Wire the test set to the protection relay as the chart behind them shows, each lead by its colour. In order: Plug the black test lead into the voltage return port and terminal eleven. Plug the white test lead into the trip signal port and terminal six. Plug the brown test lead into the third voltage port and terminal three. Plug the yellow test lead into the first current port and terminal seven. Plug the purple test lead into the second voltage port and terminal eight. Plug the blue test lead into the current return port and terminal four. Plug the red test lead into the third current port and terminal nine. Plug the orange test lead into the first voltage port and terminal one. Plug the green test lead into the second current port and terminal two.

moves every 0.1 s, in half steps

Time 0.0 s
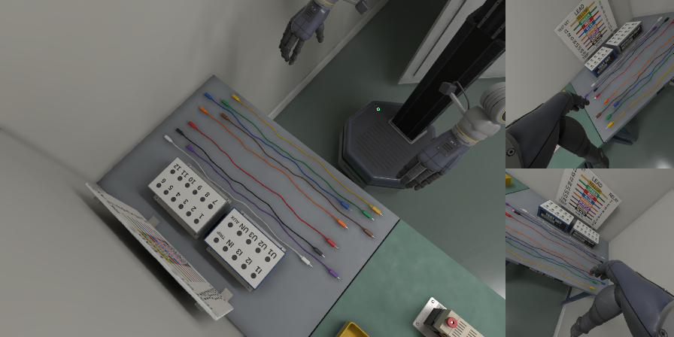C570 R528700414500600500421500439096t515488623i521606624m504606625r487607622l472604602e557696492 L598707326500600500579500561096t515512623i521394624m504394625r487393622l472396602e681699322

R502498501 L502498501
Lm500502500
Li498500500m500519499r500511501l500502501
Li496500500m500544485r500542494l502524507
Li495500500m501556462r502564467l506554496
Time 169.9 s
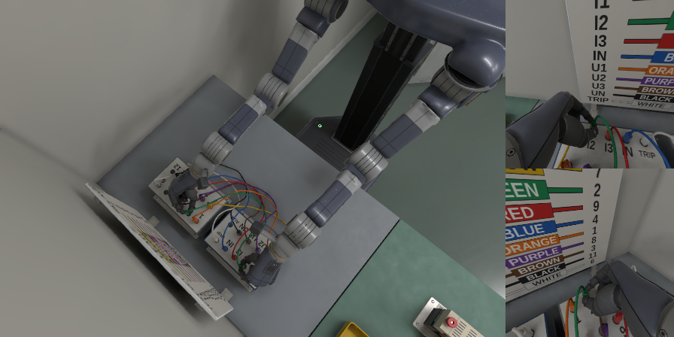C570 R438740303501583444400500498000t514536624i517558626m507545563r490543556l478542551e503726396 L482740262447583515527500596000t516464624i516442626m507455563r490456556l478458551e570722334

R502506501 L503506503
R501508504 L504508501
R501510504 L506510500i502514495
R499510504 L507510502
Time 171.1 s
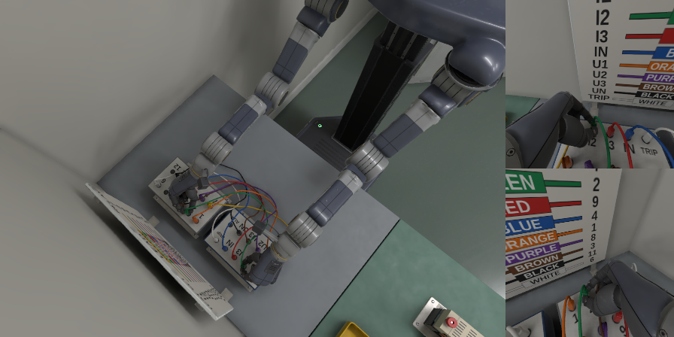C570 R438742303501583444400500497000t514537624i517557626m507545562r490543556l478542551e504726396 L483741263446583514527501596000t516463624i516442626m507455562r490456556l478458551e571724334

R497512503 L502512499
R499514502 L502516501
R499514502 L502516501
R499514502
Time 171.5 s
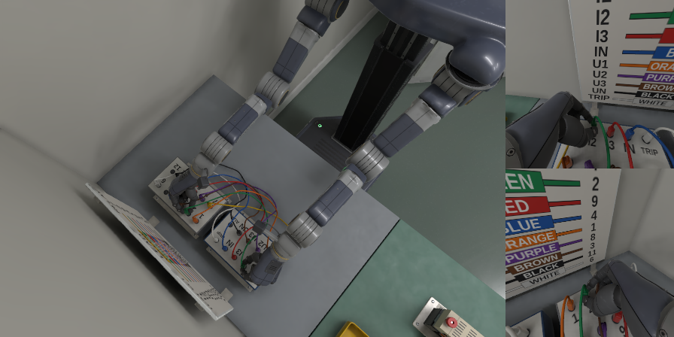C570 R438742303501583444400500497000t514537624i518557626m507545562r490543556l478542551e504727396 L483742263446583514526501596000t516463624i516442626m507455562r490456556l478458551e571724334

L502516499
hold
Rt503524490i503474488 L502514501t502475489i505526488
R501508502504500499500t503520493i502479491 L502512501501500496500t501480492i504522491
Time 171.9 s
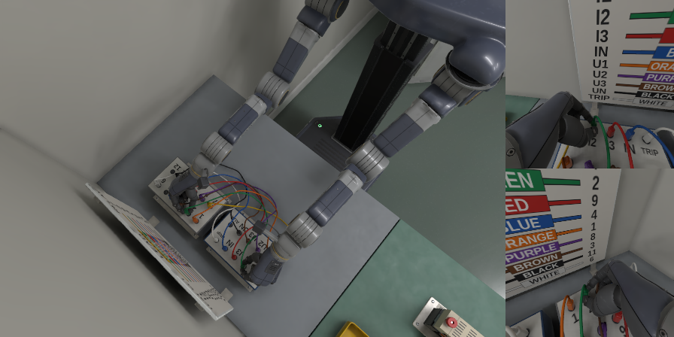C570 R438743303501583444400500497000t514537624i518557626m507545562r490543556l478542551e504727396 L483742262446583514526501596000t516463624i516442626m507455562r490456556l478458551e571724334

R500506500506500498500t503517494i502482493 L502508501500500494500t501483494i503519493
R499504498512500499500t502515495i500484494 L502508501499502490500t501485495i503517494
R501502498516500500500t502513496i498486495 L501506502498500484500t501487496i503515495
R501502498518500499500t502512496 L501506502497500480500t501487496i503514495
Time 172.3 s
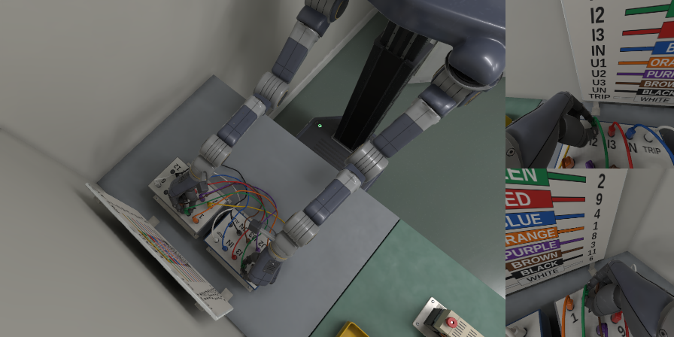C570 R438743303501587450400500498000t514537624i516558626m507545562r490543556l478542551e503723394 L483742262452587512527501596000t516464625i517442626m507455562r490456556l478458551e569722333

R501502498519500501500t502511497i502487496 L499506502497500482500t500488496i501513495
R503502497517500502500i501488496 L501506502496500485500i500512496
R504502499515500500500t501511497 L501506504496500486500t500489496
hold
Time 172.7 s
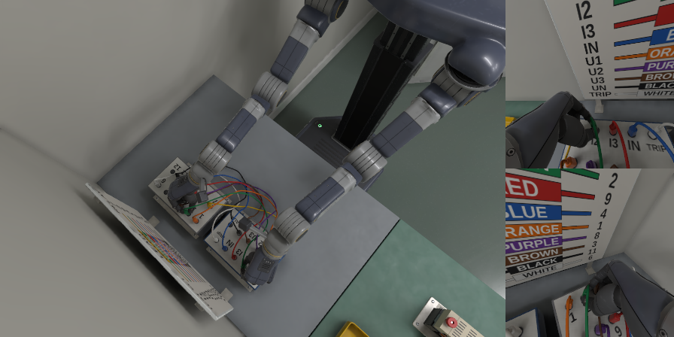C570 R437743303501592461400500498000t515536625i516558626m507545562r490543556l478542551e502718391 L483742262463592510527501596000t515464624i516442626m507455562r490456556l478458551e567718332

Rt501510497 L503504503501500496500t501490497i502511496
R502500499502498499500
hold
Ri502489496
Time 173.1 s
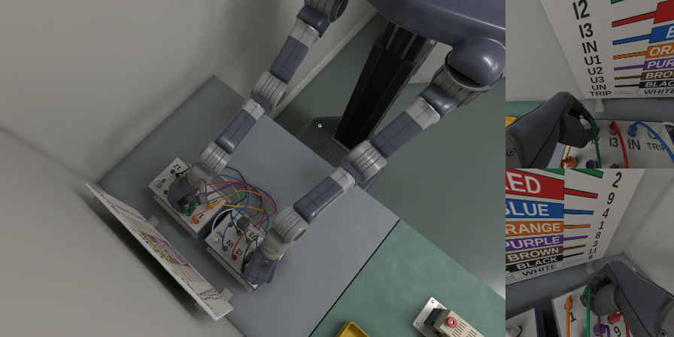C570 R437743303501593463400500497000t515536625i516558626m507545562r490543556l478542551e502717390 L483742263464593510527500596001t515465625i516443626m507455563r490456556l478458551e567717332

hold
hold
hold
hold
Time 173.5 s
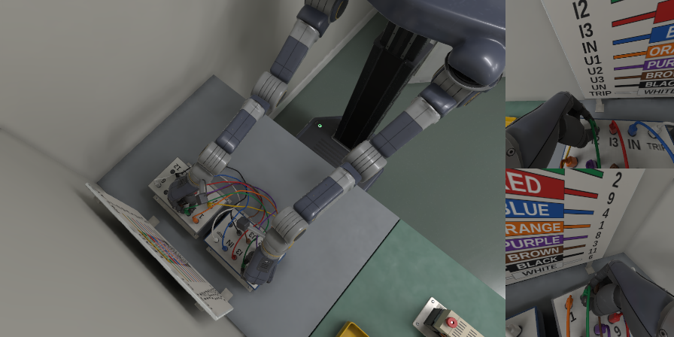C570 R437743303501593463400500497001t515536625i516558626m507545562r490543556l478542551e502717390 L483742263464593510527500596001t515465625i516443626m507455563r490456556l478458551e567717332

R504504499501498502500t502514495i502486495m500500501r500499501 L501510502498502501500t501486495i502513495m500500501r500501500
R504512499501496502500t503525490i504474489m500499502r500499502l501499501 L498516501498506501500t502474490i504524489m500500502r500501501l500501501
R502524499501494502500t505537481i507463479 L501530502498508501500t504462481i507535480
R502536499501492502500t505538480i507462478m499500501r499500500 L502540499498506501500t505461479i507537478m500500501
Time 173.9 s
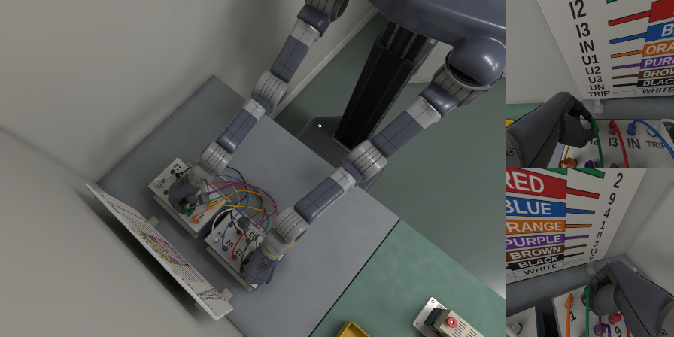C570 R438744303500592462400498495000t514537624i517557626m507544563r490542557l478541552e502718391 L482743263463593509530503595000t514463624i517443625m507455563r490457557l478459552e568718332

R502536499i507462477m499501500r500501499 L502538499499504498500r499500499l500499500
R500534500l500501499 L504538499t508462480m499500500l500499499
Rt507537480
hold
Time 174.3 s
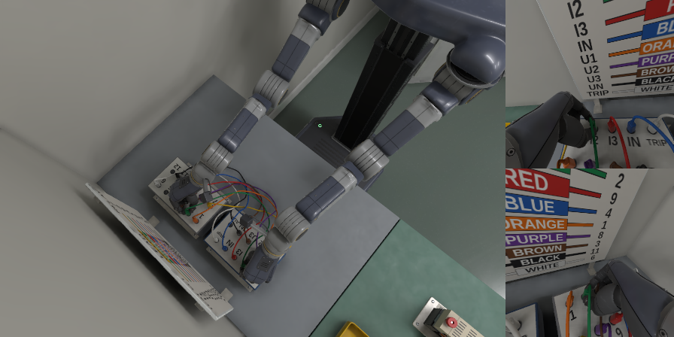C570 R438745303499592461400496492000t513538624i517557626m506545563r490543556l478542551e502718391 L482744263463592507532505595000t512463624i517444625m506456562r490457556l478458551e568718332

hold
hold
hold
hold
L501536498
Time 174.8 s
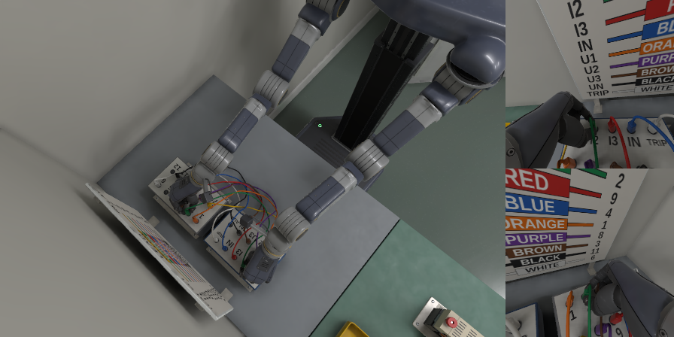C570 R438745303499592461400496492000t513538624i517557626m506545563r490543556l478542551e502719391 L482744263463592507532505595000t512463624i517444625m506456562r489457556l478458551e568718332

L501538496
L502540493
L502542491
L502540491
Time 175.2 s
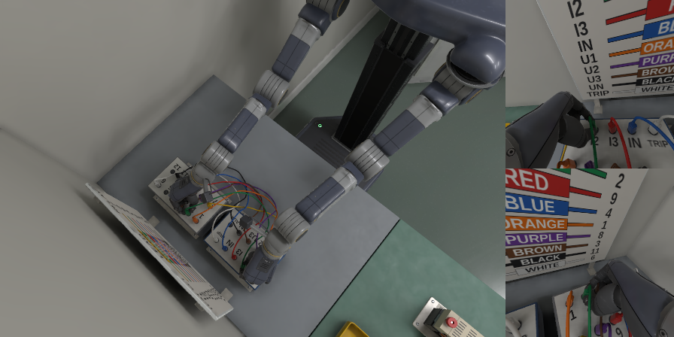C570 R438745303499592461400496492000t513538624i517558626m506545563r490543556l478542551e502718391 L482744262463592508532505595000t512463624i517444625m506456562r489458556l478458551e568717332

L506540492
L509540494
L509540496
L508538500
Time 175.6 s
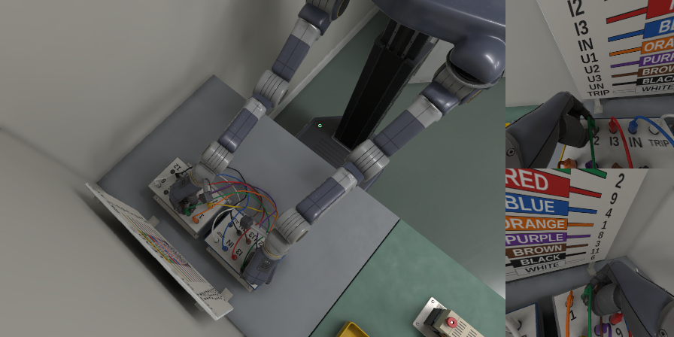C570 R438745303499592461400496492000t512538624i517557626m506545563r490543556l478542551e502719391 L483744262463593508532505595000t512463624i517444625m506456562r489458556l478458551e568718332

L504538501
L501538502
R500532500 L499536502
L496536501
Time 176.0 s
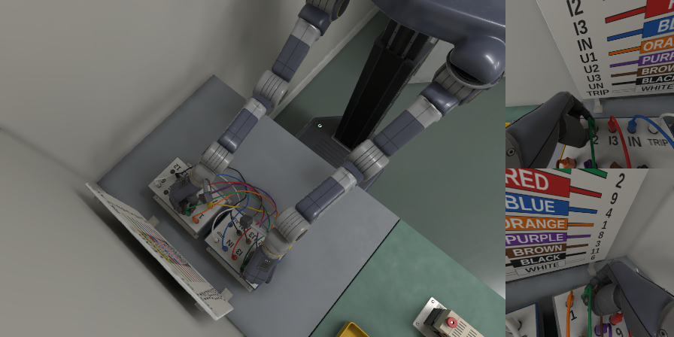C570 R438745303499592461400496493000t512538624i517557626m506545563r490543556l478542551e502719391 L482745263463593507531505595000t511463624i517443625m506456562r489458556l478458551e568718332

L495536497
R500532500503498495500 L496536493
L500536492
L501536489
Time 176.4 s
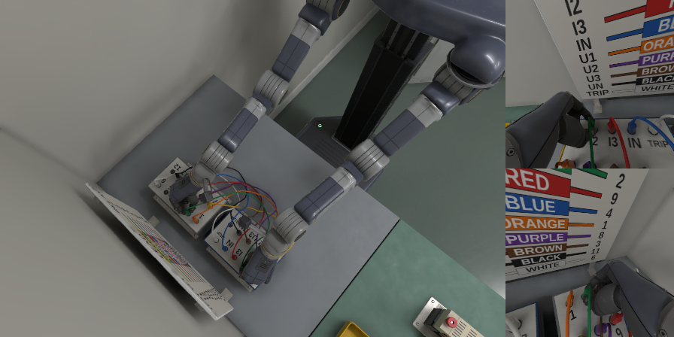C570 R438745303499592461400496492000t512538624i517558626m506545563r490543556l478542551e502719391 L482745262464593508532505595000t510463624i517444625m506456562r489458556l478458551e567717332

L504536493
L505536497
hold
hold
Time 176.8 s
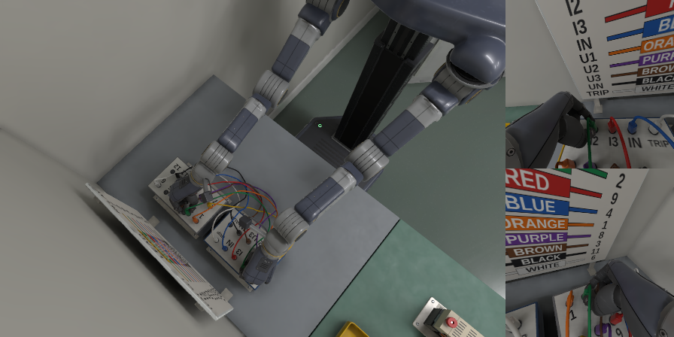C570 R438745303500592461400496492000t512538624i517558626m506545563r490543556l478542551e502719391 L482745262463593507532505595000t510463624i517444625m506456562r489458556l478458551e568718332

R500516500501500498500 L504518499502500499500i506536479r500499500
R502504499500500500500t506526488i505472486m500500502r500499501l500499501 L504504501500498500500t508473488i504526487m500500503r500500502l501500501
R502502501t504505497i501492496m500497504r500499504l501498505 L502502499t506494497i500506496m500500504r500501504l501501503
R502498501t503490500i499508499m500499509r500496507 L504500499t506509501i498490500m500501509r500502508l501502507
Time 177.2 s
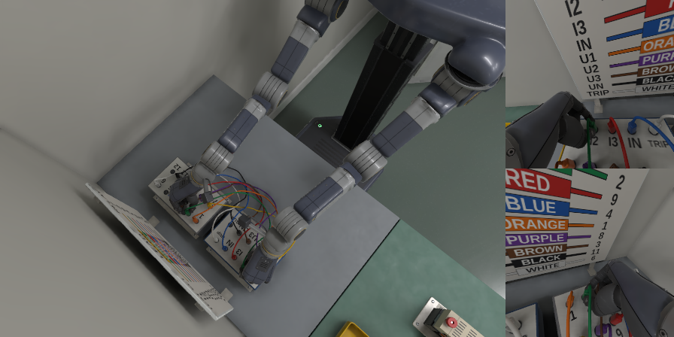C570 R438745303499592461400495492000t512538624i516558626m506544563r490543557l478541551e502720392 L482745262464593507531505595000t509463624i517444625m506456563r490458556l478458551e568719333

R503484505t503488501i499510500m500500510r500498508 L508484498t506511501i498488500r500501506l501502504
R503464510t503488501i498511500m500501508r500499505l500500502 L512464497t505511501i498488501m500500507r500501505l500501502
R499440513t500494501i498508500m499502506r500500502l500500502 L516442498t502506500i499494500m500499506r500500504l500500502
R500416516t500499500r500500501 L519424501t500501500i500499500r500500503
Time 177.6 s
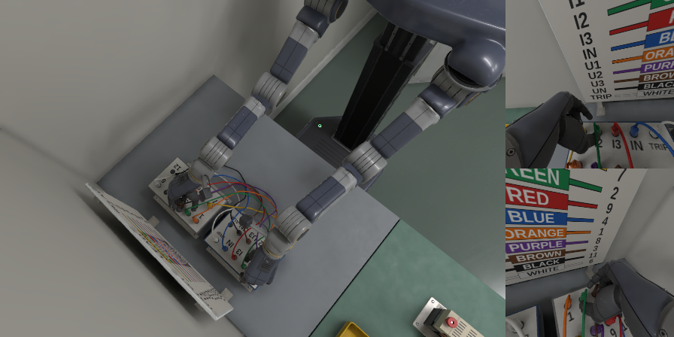C570 R438738304499592461400496492016t515525624i515569625m506543575r490540565l478540557e502719392 L484737262464593507531505595016t516475624i515431625m506457572r490460564l478461557e568718332

R502414524i500499500m500501500r500500501l500500502 L524414504
R501416529m500499499 L526414504l501500501
R498420533i500497500 L532420504i500501500l501500501
R497428538 L538426504
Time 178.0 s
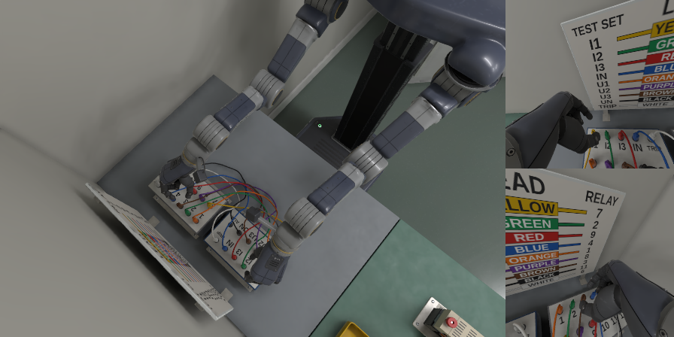C570 R438719310499592461400496492015t515526624i515568625m506543575r490540566l478540558e499714391 L489719262463593507531505595015t515474625i515432625m506457574r490459566l479461559e566713330

R499440542i500499500l501499501 L543440505
R499452544 L545452505
R500468539 L539470506
R499482529 L529482507
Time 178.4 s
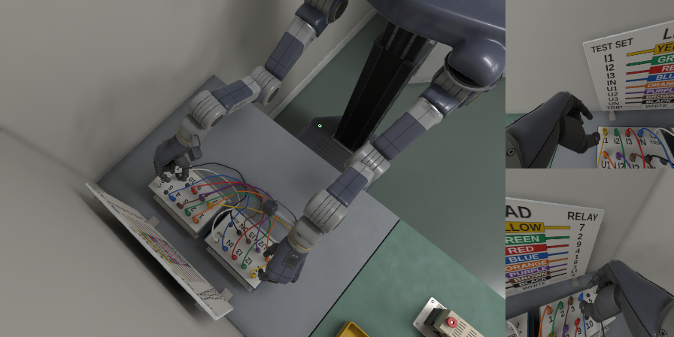C570 R437708319499592461400496492014t515526624i515568625m506543575r490540566l479539559e496713393 L498708263463593507531505595015t515474625i515432625m506457574r490459566l479460559e567712328

R500494516 L518494504
R502498506
hold
hold
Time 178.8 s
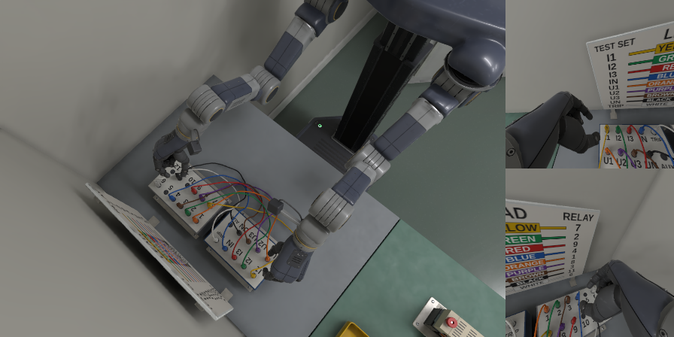C570 R437707320500592461400496492014t515526624i515568625m506543575r490540566l479539559e496713393 L500708263463593507531505595015t515474625i515432625m506457574r490459566l479460559e568713328

hold
hold
hold
hold
